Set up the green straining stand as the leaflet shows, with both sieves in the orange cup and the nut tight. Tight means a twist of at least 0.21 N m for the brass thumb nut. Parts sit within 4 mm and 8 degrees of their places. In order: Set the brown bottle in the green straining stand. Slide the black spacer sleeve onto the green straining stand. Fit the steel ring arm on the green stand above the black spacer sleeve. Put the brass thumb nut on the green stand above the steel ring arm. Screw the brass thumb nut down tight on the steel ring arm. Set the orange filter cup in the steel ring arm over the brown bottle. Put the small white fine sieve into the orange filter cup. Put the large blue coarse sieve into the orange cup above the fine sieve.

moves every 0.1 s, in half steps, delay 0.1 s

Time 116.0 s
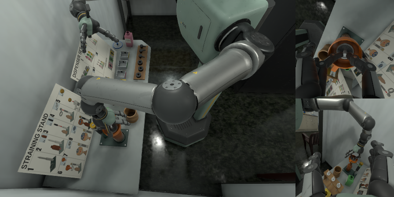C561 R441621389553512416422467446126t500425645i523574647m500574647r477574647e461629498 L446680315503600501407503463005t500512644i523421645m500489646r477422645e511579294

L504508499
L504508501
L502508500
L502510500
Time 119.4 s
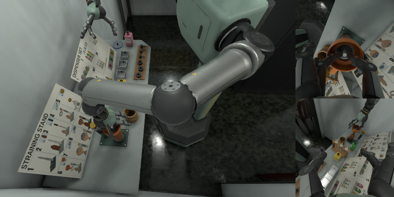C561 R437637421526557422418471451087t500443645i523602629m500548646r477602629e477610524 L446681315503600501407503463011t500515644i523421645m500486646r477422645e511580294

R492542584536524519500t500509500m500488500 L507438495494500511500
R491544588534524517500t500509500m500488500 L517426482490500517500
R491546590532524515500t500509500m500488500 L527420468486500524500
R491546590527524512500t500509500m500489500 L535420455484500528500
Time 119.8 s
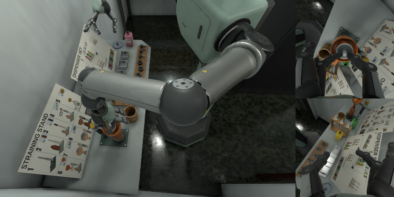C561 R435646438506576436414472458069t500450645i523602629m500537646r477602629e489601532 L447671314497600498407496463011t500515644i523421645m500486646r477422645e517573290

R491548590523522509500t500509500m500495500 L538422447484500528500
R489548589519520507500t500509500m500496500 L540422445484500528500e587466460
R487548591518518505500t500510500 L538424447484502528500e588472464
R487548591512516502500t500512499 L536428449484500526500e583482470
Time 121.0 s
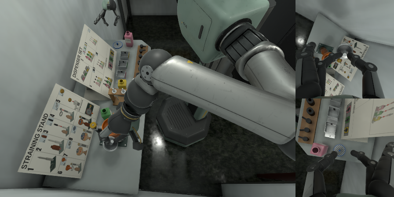C561 R427682500493591458403484482034t500471645i523601631m500523646r477601631e502590538 L463628285451583472422444472011t500515644i523421645m500486646r477422645e562563270

R497594524487498480500t500501500m500501500 Li500497499r500497499
R501588506488498482500 Lt500501500i500487493m500499501r500487493
R503576496492496487500i500503497r500503497 Li500486492r500483489
R504562488495496491500 Li500489493r500485490
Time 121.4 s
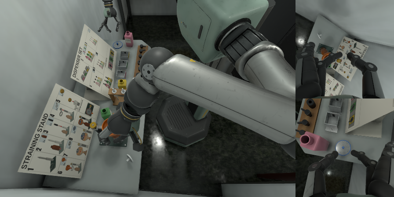C561 R426702507506586449402496481033t500474645i523601631m500524647r477601631e489609532 L464627285451583472422444472011t500515644i523416643m500486646r477418644e563563270

R506550489499498496500e468538471 Lt500501500i500489491m500499500r500487490
R505538491e482518483 Li500491493r500491493
R505526493500500500500e485510490 Li500493494r500494495
R505512495 Li500493494
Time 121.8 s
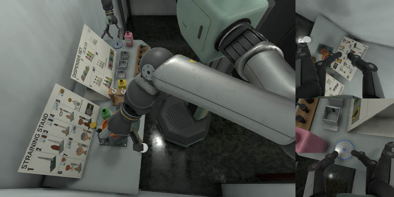C561 R426713505511584447402500480033t500474645i523601631m500524647r477601631e482618525 L464627284451583472422444472013t500516644i523405636m500485646r477402633e563563270

Li500496496
Li500496496r500499499
hold
Li500496496
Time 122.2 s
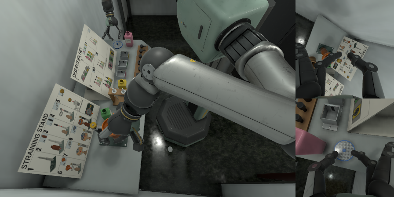C561 R426716504511584447402500480033t500474645i523601631m500524647r477601631e481619525 L464627285451583472422444472014t500516644i523400632m500485646r477398630e563563270

Li500496496
hold
hold
hold
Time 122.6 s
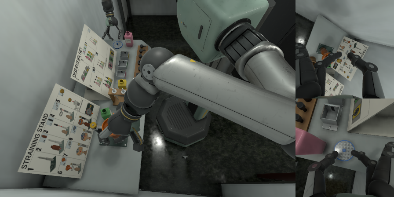C561 R426716504511584447402500480033t500474645i523601631m500524647r477601631e481619525 L464627285451583472422444472014t500516644i523401632m500485646r477398629e563563270

hold
R504496499
R504494499
hold
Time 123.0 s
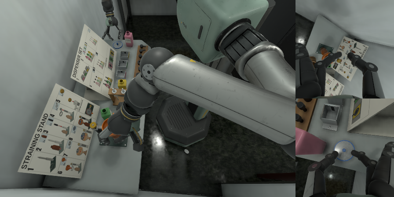C561 R426716504511584447402500480033t500474645i523601631m500524647r477601631e482619525 L464627285451583472422444472014t500516644i523401632m500485646r477398629e563563270

hold
hold
hold
hold
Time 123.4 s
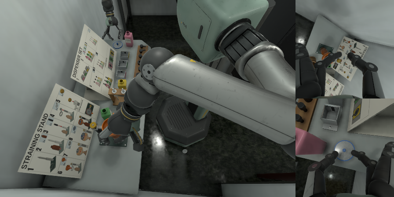C561 R426715504511584447402500480033t500474645i523601631m500524647r477601631e482618525 L464627285451583472422444472014t500516644i523401632m500485646r477398629e563563270

R507508495t500504500i500502498m500497500r500502498
R507520493t500506500m500495500
R507524491500498500500
R507524491t500503499m500496499
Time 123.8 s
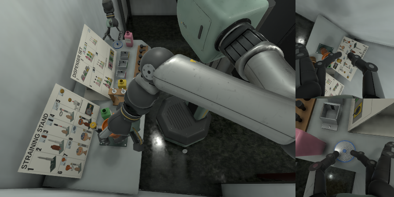C561 R427718504511584447402500480027t500477645i523600631m500521647r477600631e482619525 L464627285451583472422444472014t500516644i523401632m500485646r477398629e563563270

R507524491t500509497i500500499m500487496r500500499
R505520493t500502500i500503498m500499500r500503498
R505514495t500506498i500501499m500493498r500501499
R505510495t500497501i500504496m500505502r500504496
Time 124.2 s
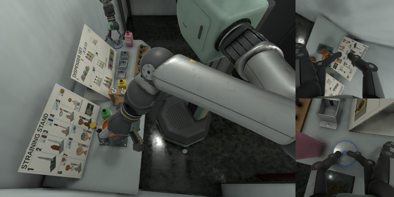C561 R427724502512584447402500479014t500482644i523599633m500514645r477599633e481622523 L464627285451583472422444472014t500516644i523401632m500485646r477398629e563563270

Ri500504496r500504496
R502500498i500504496r500504496
Rt500498501i500502498r500502498
hold
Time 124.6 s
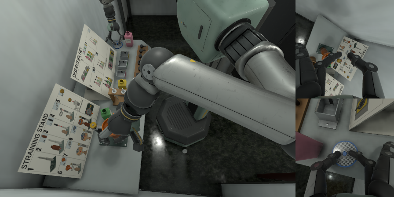C561 R427725502512584447402500479020t500480645i523598633m500518646r477598633e480623523 L464627285451583472422444472014t500516644i523401632m500485646r477398629e563563270

Rt500501500i500504496m500499500r500504496
R504498499t500505500m500496500
R504500499
Rt500505500m500495500
Rt500505500m500495500
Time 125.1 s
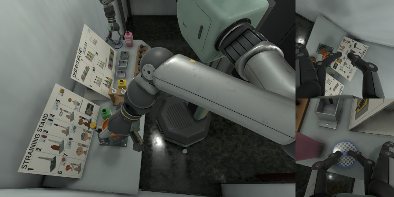C561 R428725502512584447402500479014t500483645i523597634m500515646r477597634e480623523 L464627285451583472422444472014t500516644i523401632m500485646r477398629e563563270

Rt500505500m500495500
Rt500505498i500504496m500492497r500504496
Rt500513494i500502499m500480490r500502499
Rt500518490i500498501m500472484r500498501
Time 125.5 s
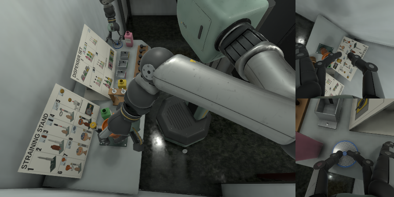C561 R428725502512584447402500479008t500486645i523597634m500512647r477597634e480624523 L464627285451583472422444472014t500516644i523401632m500485646r477398629e563563270

Rt500513494i500498502m500480490r500498502
Rt500503499i500499501m500494498r500499501
R502496498t500498501i500502499m500501501r500502499
Ri500501500m500501501r500501500
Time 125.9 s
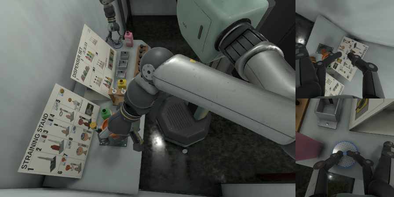C561 R428725502512584447402500479007t500487644i523597634m500512646r477597634e480624523 L464627285451583472422444472014t500516644i523401632m500485646r477398629e563563270

Rt500498500i500501499m500501500r500501499
Rm500501500
Rt500496500i500500501m500503500r500500501
Rt500493500i500502499m500507500r500502499
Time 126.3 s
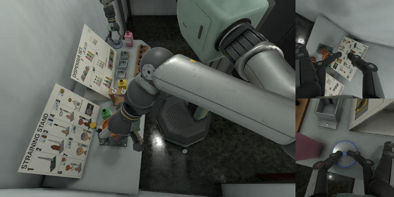C561 R427725502512584447402500479012t500485645i523598634m500514647r477598634e480623523 L464627285451583472422444472014t500516644i523401632m500485646r477398629e563563270

Rt500491500i500503497m500510500r500503497
Rt500491500i500504496m500509500r500504496
hold
Ri500503498r500503498
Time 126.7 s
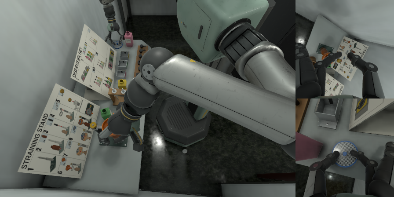C561 R427725502512584447402500479029t500476645i523600631m500523647r477600631e480623523 L464627285451583472422444472014t500516644i523401632m500485646r477398629e563563270

hold
Ri500501499r500501499
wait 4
R504496499
hold
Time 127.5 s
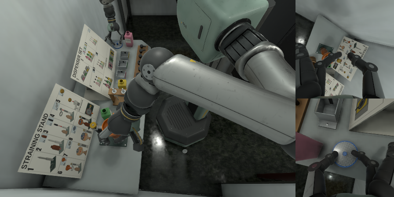C561 R427725502512584447402500479034t500474645i523602629m500525647r477602629e480623523 L464627285451583472422444472014t500516644i523401632m500485646r477398629e563563270

hold
R502496498
R502492498
R502476498
R502458500
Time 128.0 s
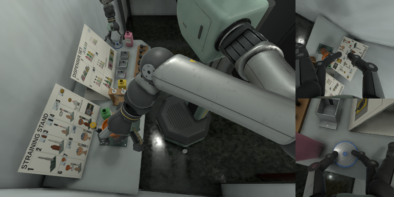C561 R428724502512584447402500479034t500474645i523602629m500525647r477602629e481623523 L464627285451583472422444472014t500516644i523401632m500485646r477398629e563563270

R504436501498504502500
R508422501495506503500
R515410506495510507500
R523404509492512511500
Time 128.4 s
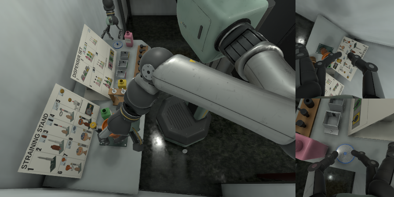C561 R428710502508583445402498482034t500474645i523602629m500525647r477602629e486614529 L464627285451583472422444472014t500516644i523401632m500485646r477398629e563563270

R531398512493510509500
R536404513495506505500
R536412517498500500500e544436514
R533418521503494494500
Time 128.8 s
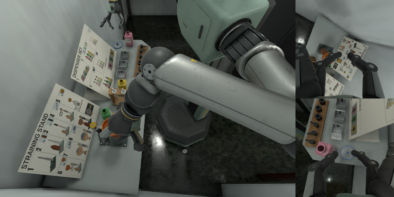C561 R434689505500582443401492488034t500473645i523602629m500525647r477602629e500592537 L464627285451583472422444472014t500516644i523401632m500485646r477398629e563563270

R527428522503490492500
R521434523505490491500
R513444520505492493500
R508454515503492494500e481484489
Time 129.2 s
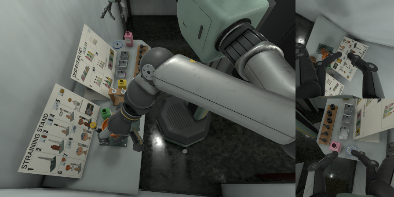C561 R439674510508584446402498482034t500473645i523602629m500525647r477602629e504584537 L464627285451583472422444472014t500516644i523401632m500485646r477398629e563563270

R503464510e480480487
R501474506e487484490
hold
hold
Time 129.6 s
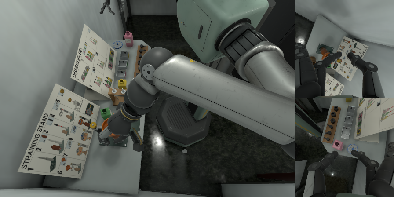C561 R439667512511584446402500479034t500473645i523602629m500525647r477602629e502579535 L464627284451583472422444472014t500516644i523401632m500485646r477398629e563563270

R504498499
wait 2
B497499500
B489497500
B478493500
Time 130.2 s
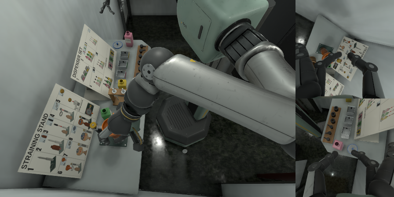C561 R439667512511584446402500479034t500473645i523602629m500525647r477602629e502579536 L464627285451583472422444472014t500516644i523401632m500485646r477398629e564563270

R510496503500500500500 B466489500
L513492508500500502500 B456485500
B448483500
B442481500
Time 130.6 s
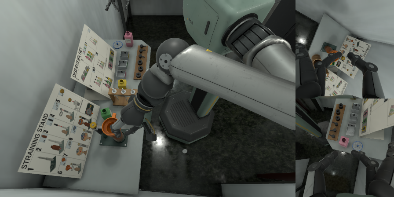C561 R449667521512584447402500479034t500473645i523602629m500525647r477602629e513579545 L475627293451583473422444472014t500516644i523401632m500485646r477398629e575563279

B439481500
B440481500
R501498496 B441481500
B446482500
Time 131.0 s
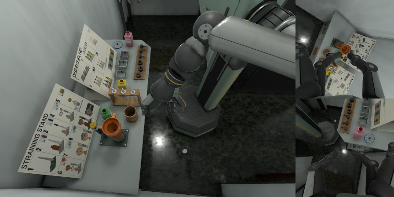C561 R471667539511584446402500479034t500473645i523602629m500525647r477602629e533579562 L496627312451583472422444472014t500516644i523401632m500485646r477398629e596563297

B452484500
B459487500
B469490500
B480494500
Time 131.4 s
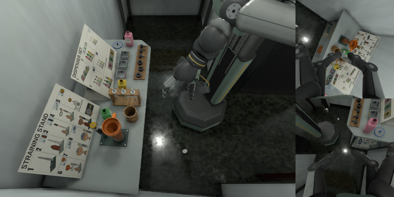C561 R488667554511584446402500479034t500473645i523602629m500525647r477602629e550579577 L513627326451583472422444472014t500516644i523401632m500485646r477398629e612564311

hold
hold
hold
hold
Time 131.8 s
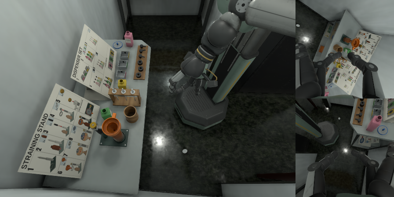C561 R493667557511584446402500479034t500473645i523602629m500525647r477602629e555579580 L518627329451582472422444472014t500516644i523401632m500485646r477398629e617564314

hold
hold
hold
hold
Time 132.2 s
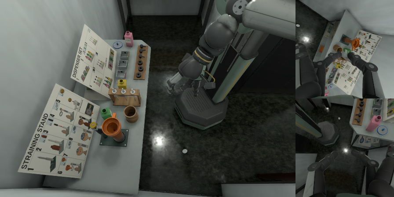C561 R492667556512584447402500479034t500473645i523602629m500525647r477602629e555579580 L517627329451583472422444472014t500516644i523401632m500485646r477398629e617563314

hold
hold
hold
R506500501 L506500501
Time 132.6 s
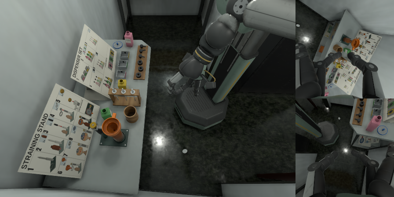C561 R492667556512584447402500479034t500473645i523602629m500525647r477602629e554579580 L517627329451583472422444472014t500516644i523401632m500485646r477398629e617563314

R506506501e498510500 L506506501e498510500
R504514499e498520500 L504514499e498518500
R502520498e498526500 L502522498e498524502
R502526498e498530500 L502528498e498528502
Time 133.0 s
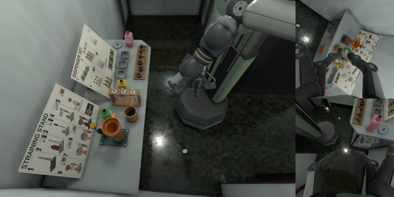C561 R492669557511584447402500479034t500473645i523602629m500525647r477602629e555581580 L517629329451583472422444472014t500516644i523401632m500485646r477398629e617565314

R502532498e498536500 L502534498e498534500
R504538499e498542500 L504540499e498540500
R504542499e498544500 L504544499e498544500
R504548499e496548499 L504548499e496546499
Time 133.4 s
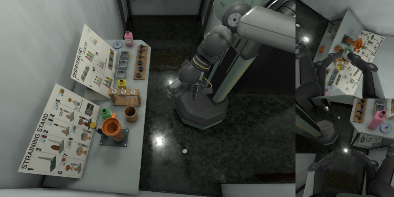C561 R492677557512584447402500479034t500473645i523602629m500525647r477602629e554589580 L517637329451583472422444472014t500516644i523401632m500485646r477398629e617573314

R504548499e496548499 L504550499e496546499
R502544498e498546500 L502546498e496544499
R504540499e498544500 L502540498e498542500
R504538499e498542500 L504536499e498540500
